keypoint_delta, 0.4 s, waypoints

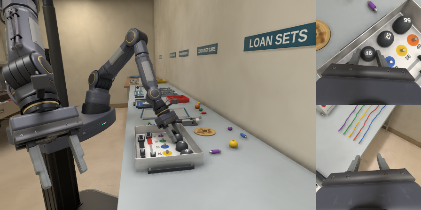R -173 194 293, 44 79 -44, -71 0 -70, 51. L 79 343 773, 47 81 -35, -60 0 -80, 46. Base. Camera 366, -1 24 97, 100 3 0

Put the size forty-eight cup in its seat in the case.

R500500500 L500503500491500488509500512 B500500500
